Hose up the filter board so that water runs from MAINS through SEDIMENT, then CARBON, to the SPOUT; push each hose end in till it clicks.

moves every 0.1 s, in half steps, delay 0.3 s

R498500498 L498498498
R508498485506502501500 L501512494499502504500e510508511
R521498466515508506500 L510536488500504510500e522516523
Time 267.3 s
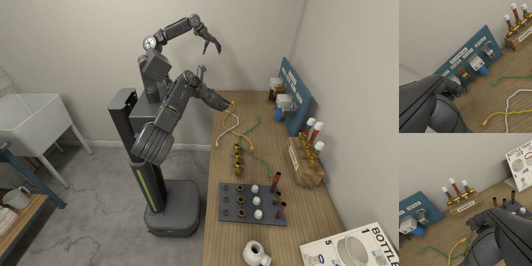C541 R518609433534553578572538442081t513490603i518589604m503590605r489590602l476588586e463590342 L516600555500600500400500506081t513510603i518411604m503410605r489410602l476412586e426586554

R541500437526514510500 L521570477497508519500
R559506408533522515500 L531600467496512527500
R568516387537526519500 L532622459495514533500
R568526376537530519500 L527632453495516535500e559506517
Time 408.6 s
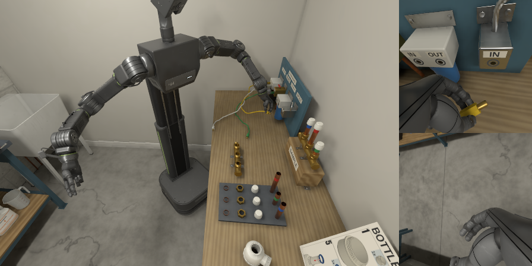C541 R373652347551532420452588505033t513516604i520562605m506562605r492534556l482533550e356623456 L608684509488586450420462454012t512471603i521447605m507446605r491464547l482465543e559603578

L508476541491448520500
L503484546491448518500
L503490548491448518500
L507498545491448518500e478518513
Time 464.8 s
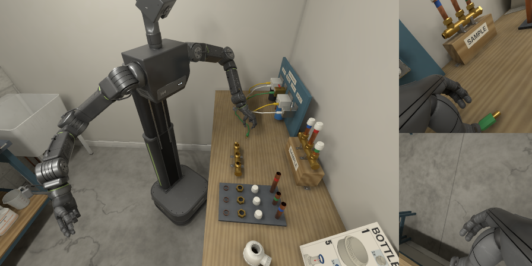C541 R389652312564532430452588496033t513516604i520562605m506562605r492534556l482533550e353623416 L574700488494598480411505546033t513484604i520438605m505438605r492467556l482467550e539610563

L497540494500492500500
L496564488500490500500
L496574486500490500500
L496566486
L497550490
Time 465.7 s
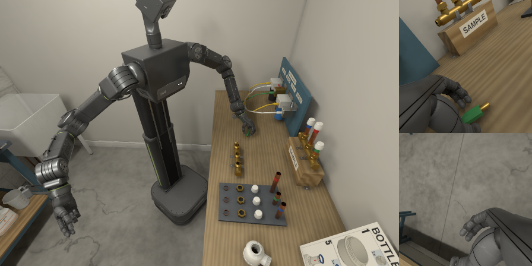C541 R389652312564532430452588496033t513516604i520562605m506562605r492534556l482533550e353623416 L573714485495598479409504541033t513484604i520438605m505438605r492467556l482467550e535623557

Lt500497500i500501500
L500502500t501486497i499507499m500507498r500499498l500500499
Lt502473492i498513497m499512496r500500497l500500498
Lt503467486i498517495m499516494
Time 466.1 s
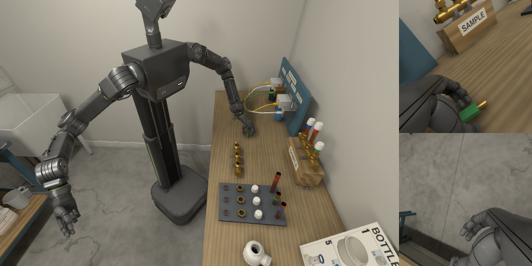C541 R389652312564532430452588496033t513516604i520562605m506562605r492534556l482533550e353623416 L573715486495598479409504541031t513483604i520439605m505439605r492467556l482467550e535624557

Lt499509502i501497501m500497502r500500501l500500501
Lt499505502i501499501m501499502l500501502
Lt501490497i500506499m500505499r500499500l500501500
Lt503473489i498514496m500513495r500500497l500500498
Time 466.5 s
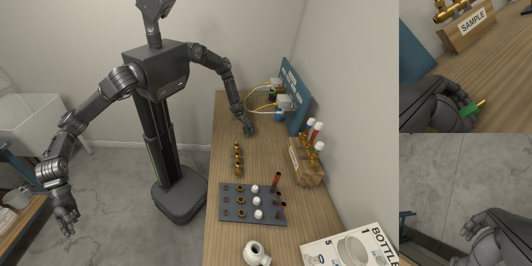C541 R389652312564532430452588496033t513516604i520562605m506562605r492534556l482533550e353623416 L573715485495598479409504541012t514470602i519445604m505445603r492466553l482467548e535624557

Lt503473488i498514495m499514494l501500498
Lt502477489i498514495r500500498l501499498
Lt502476489i498515495r500500498l501499498
Lr500500498
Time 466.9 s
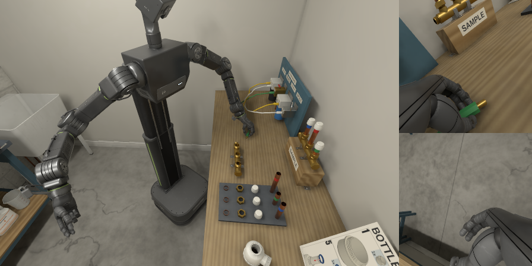C541 R389652312564532430452588496033t513516604i520562605m506562605r492534556l482533550e353623416 L573715485496598479409505541012t513470603i520445605m505446604r492466553l482467548e535624557

Lt503475488m500513494r500500498l500500498
Lt503474487r500500498l500500498
Lt503473487i498515494m500514494r500500498
Lt503473486i498516494r500499498l500499498
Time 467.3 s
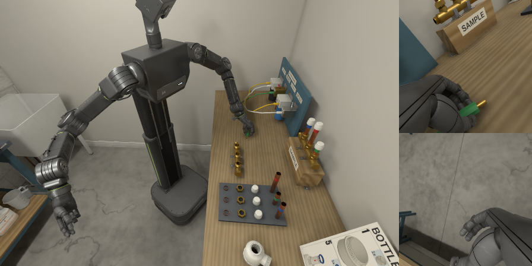C541 R389652312564532430452588496033t513516604i520562605m506562605r492534556l482533550e353623416 L573715485496598479409505541012t513471603i519446605m505447604r492466550l482466545e535624557

L500490502498496500500
L501474504498492502500
L501452506495480505500
L504434512494468511500r500499499
L505422518490456516500
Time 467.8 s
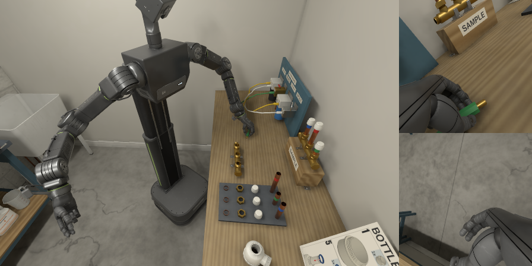C541 R389652312564532430452588496033t513516604i520562605m506562605r492534556l482533550e353623416 L573714486496598479408504539011t513470603i519446605m505447604r492465548l482465543e535623558

L507418521489450518500
L508418525489448518500
L512416528489448518500
L515416532491448518500
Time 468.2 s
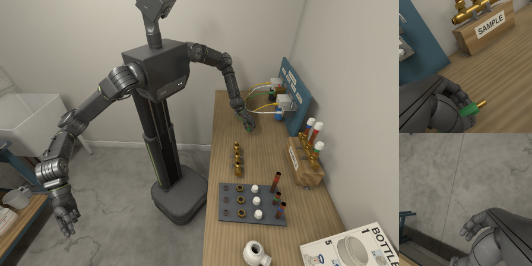C541 R389652312564532430452588496033t513516604i520562605m506562605r492534556l482533550e353623416 L574703488494596473402499519012t513470603i519446605m505447604r492464547l482465543e537615562

L515416534491448518500
L518418538491448520500
L520418541491448520500
L525418545493446519500
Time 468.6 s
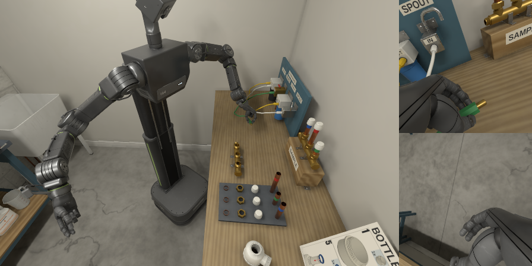C541 R389652312564532430452588496033t513516604i520562605m506562605r492534556l482533550e353623416 L576689492494593465401490490012t512470603i519446605m505447605r492464547l482465543e539604565

L527418546493446519500
L532420550494446517500
L539422555494446517500m500515492e496414501
L547426560494448517500
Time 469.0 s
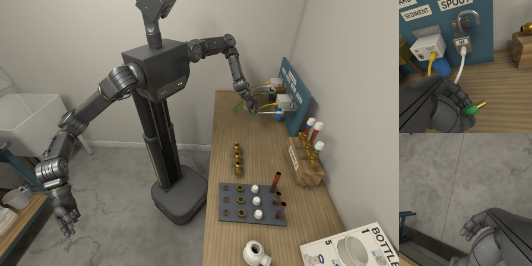C541 R389652312564532430452588496033t513516604i520562605m506562605r492534556l482533550e353623416 L580676499495591459410478462011t512470603i519446605m505446605r492464547l482465543e541588567

L554432567496446517500
L563444571496446517500
L570456578498446514500
L577476583498446512500
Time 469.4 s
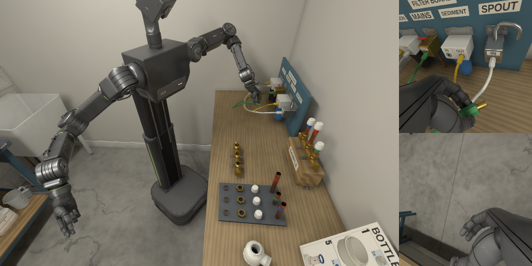C541 R389652312564532430452588496033t513516604i520562605m506562605r492534556l482533550e353623416 L587664508500589455428469439011t511470603i519447605m507446605r492464547l482465543e540574567

L578500587500444512500
L576532588500444510500t507473486i499514495m498517492
L567562583500444510500
L566584573501444508500
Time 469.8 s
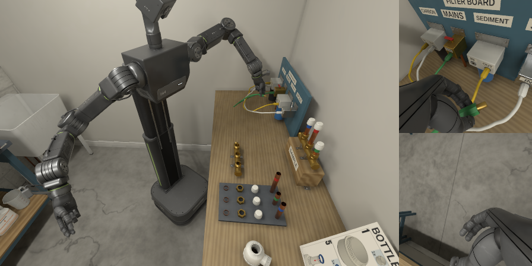C541 R389652312564532430452588496033t513516604i520562605m506562605r492534556l482533550e353623416 L599659521507589455452463420011t510470603i519447605m507446605r492464547l482465543e539571567

L566598561501444506500
L567592543503454504500
L560574523
L546548507502486502500t507472486i497513495m496518491
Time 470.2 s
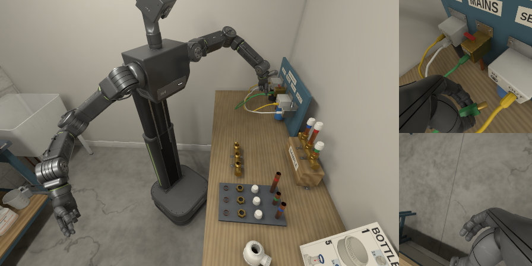C541 R389651312564532430452588496033t513516604i520562605m506562605r492534556l482533550e353623416 L611670533516589458481461410011t511471603i521447605m509446605r492464547l482465543e542588566

L526524500
L510510499
hold
hold
